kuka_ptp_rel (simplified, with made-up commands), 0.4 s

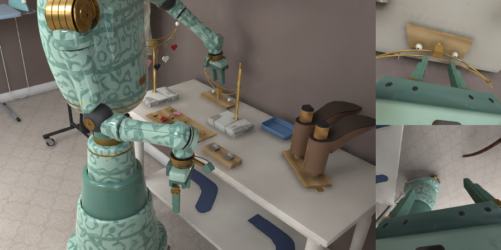R joints 7 -2 11 94 136 122 127, 372 -295 99, 0 0 -100, 0 -100 0, 110. L joints 3 73 -36 80 76 -55 77, 313 596 114, 13 18 -98, -80 61 0, 46. Torso joints 483. Base. Camera 619 -1220 881, -21 85 -49, 97 26 2

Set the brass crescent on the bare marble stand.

L: PTP_REL {A1 0.35, A2 -0.94, A3 -0.14, A4 -0.94, A5 -0.47, A6 0.10, A7 -0.43}
